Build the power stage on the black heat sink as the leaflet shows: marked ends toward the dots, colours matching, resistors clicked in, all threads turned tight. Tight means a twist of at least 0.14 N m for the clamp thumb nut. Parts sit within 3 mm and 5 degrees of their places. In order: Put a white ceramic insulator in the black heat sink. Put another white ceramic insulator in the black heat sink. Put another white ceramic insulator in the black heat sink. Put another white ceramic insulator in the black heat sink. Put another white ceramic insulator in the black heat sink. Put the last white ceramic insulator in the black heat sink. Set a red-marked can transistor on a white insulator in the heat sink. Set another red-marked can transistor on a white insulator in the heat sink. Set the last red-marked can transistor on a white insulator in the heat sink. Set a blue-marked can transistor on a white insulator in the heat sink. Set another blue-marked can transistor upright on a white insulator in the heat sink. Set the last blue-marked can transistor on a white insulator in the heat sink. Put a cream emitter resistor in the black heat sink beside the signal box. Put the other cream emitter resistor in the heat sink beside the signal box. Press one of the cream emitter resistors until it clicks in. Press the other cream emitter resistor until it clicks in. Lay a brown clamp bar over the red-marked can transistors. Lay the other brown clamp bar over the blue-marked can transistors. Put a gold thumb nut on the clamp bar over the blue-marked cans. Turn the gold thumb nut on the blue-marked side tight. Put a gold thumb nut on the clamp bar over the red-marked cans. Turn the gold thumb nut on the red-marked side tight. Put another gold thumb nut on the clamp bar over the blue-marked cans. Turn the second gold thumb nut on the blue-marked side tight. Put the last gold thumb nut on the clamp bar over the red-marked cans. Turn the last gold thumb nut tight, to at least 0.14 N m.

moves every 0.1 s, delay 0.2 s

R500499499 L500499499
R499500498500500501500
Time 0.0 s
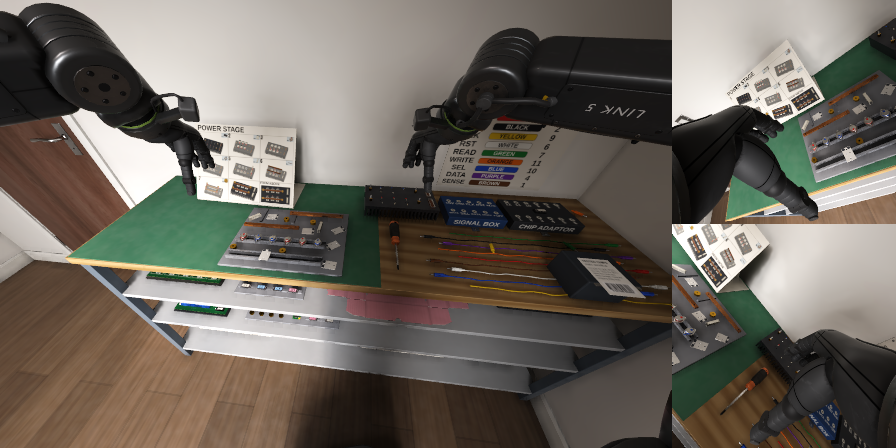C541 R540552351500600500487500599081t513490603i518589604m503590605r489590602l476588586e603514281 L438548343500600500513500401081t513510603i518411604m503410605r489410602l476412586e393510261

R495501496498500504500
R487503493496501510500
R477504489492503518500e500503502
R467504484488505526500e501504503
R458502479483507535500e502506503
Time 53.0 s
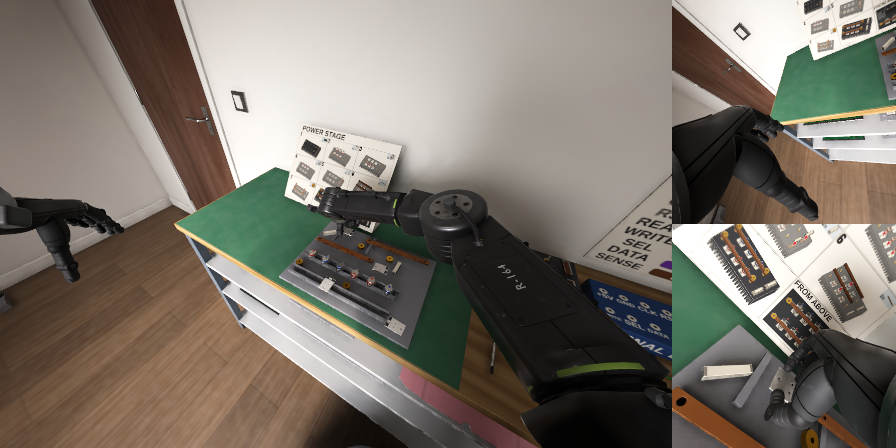C541 R508621389500600500549500587014t514520591i514557592m505537555r492534550l482534545e549555317 L406563311500600500513500401081t513510603i518411604m503410605r489410602l476412586e371544227

R543467483499481500500e565471491
R551482480499478500500e571480485
R554492479499476500500m500501499r500501499l500501499e570488480
R555498478499475500500e568494475
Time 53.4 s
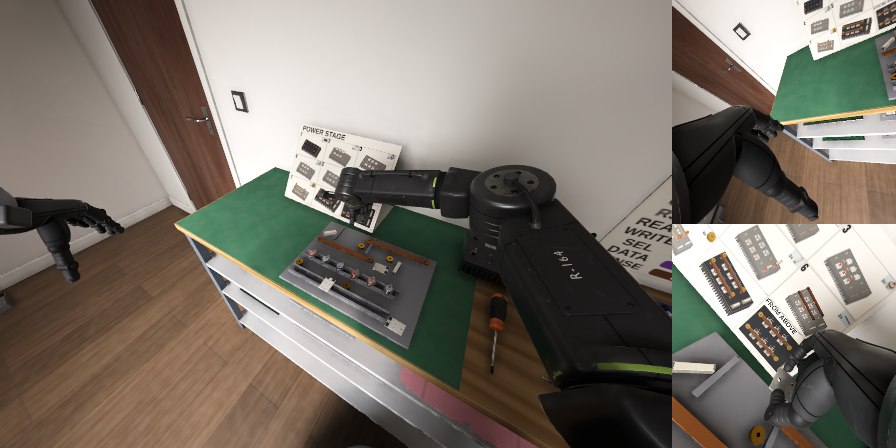C541 R520608385500600501532499595014t514520591i514557592m505537554r491534548l482534543e569545315 L406563311500600500513500401081t513510603i518411604m503410605r489410602l476412586e371544227

R555500478499475500500e565497470
R555500478499475500500e560499467
R555500478500475501500i501492497r500501499
R554500478500476501500
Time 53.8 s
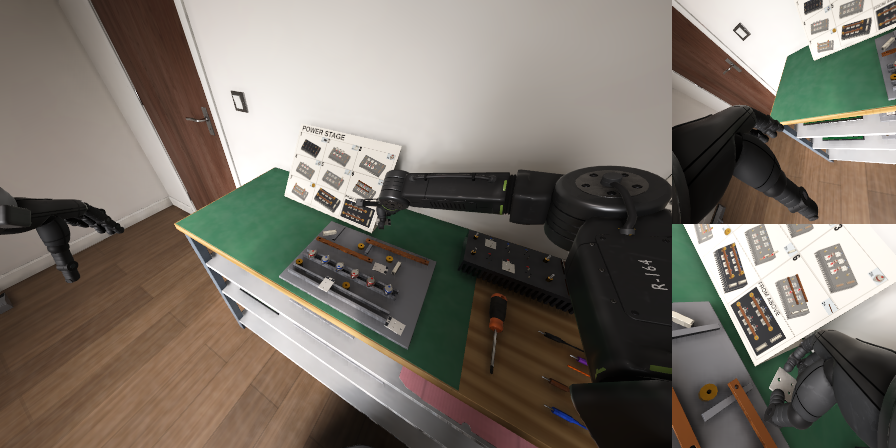C541 R538608378501600500504500600015t514520591i514557592m505538553r492535547l482535542e591543305 L406563311500600500513499401081t513510603i518411604m503410605r489410602l476412586e371544227

R554500478500476500500
R554500479500476500500
R554500479499475500500
R554500479500475500500
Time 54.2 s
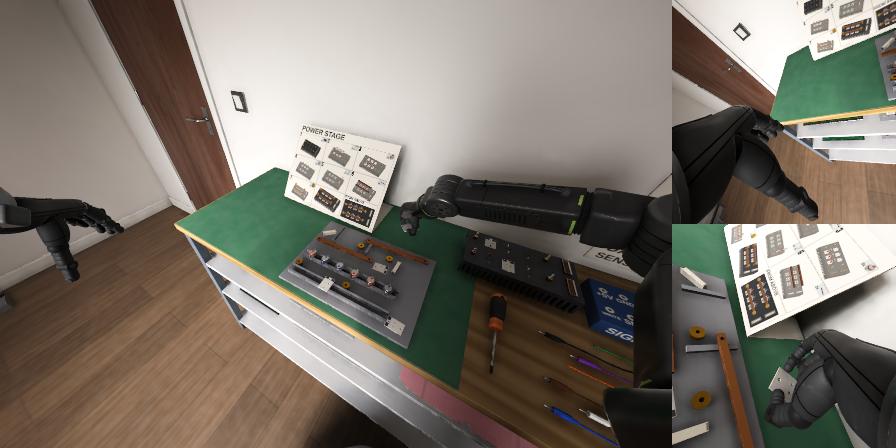C541 R556608371500600500475500597015t514520591i514557592m505538553r492535547l482535542e608545292 L406563311500600500513500401081t513510603i518411604m503410605r489410602l476412586e370544227

R554499479500475500500
R554500479500475500500
R554499479500475500500
R554500479500475500500
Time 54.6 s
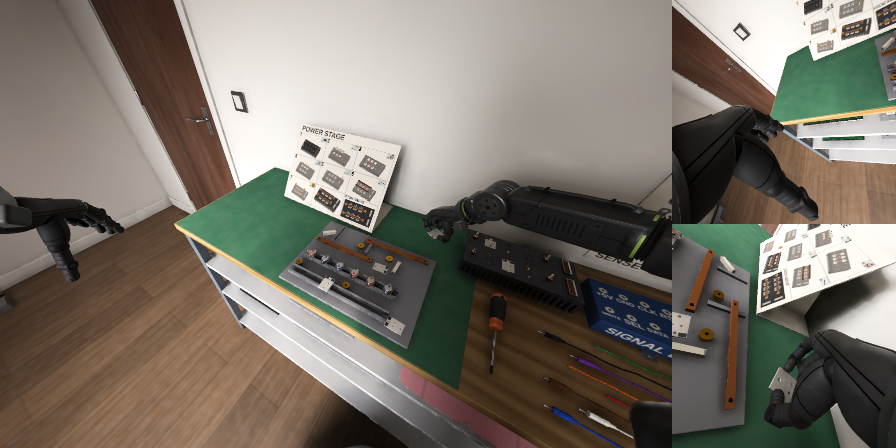C541 R574608364500600500449500586015t514520591i514557592m505538553r492535547l482535542e618549279 L406563311500600500513500401081t513510603i518411604m503410605r489410602l476412586e370544227

R553499479500475500500
R553499479500475500500
R551504480500476500500
R547513481501477500500
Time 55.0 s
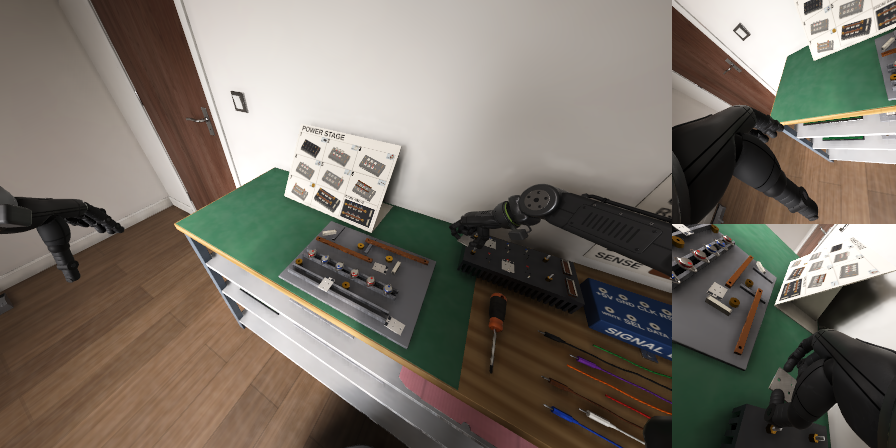C541 R592608358500600500427500568015t514520591i514557592m505538553r492535547l482535542e622552271 L406563311500600500513500401081t513510603i518411604m503410605r489410602l476412586e370544227

R537520485501482500500e499503505
R523523491500489499500
R510520495
R503515497500498499500
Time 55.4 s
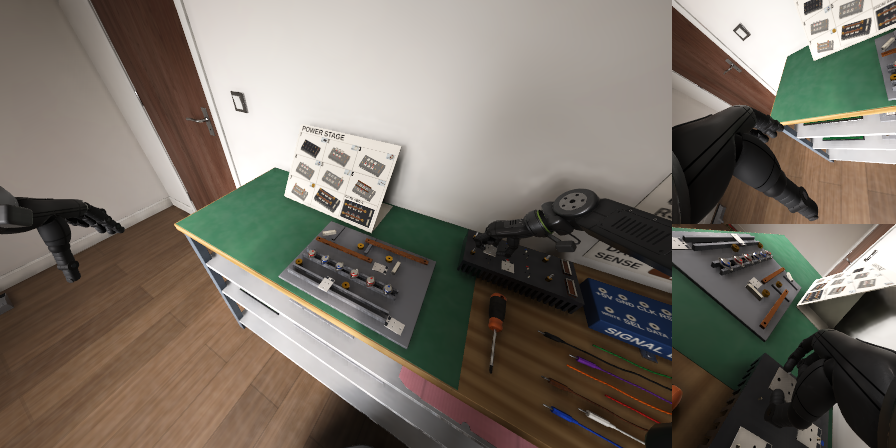C541 R606614353499600500414499551015t514520591i514557592m505538553r492535547l482535542e621554271 L406563311500600500513500401081t513510603i518411604m503410605r489410602l476412586e370544227

R501509498
R500505499
R500502499
hold
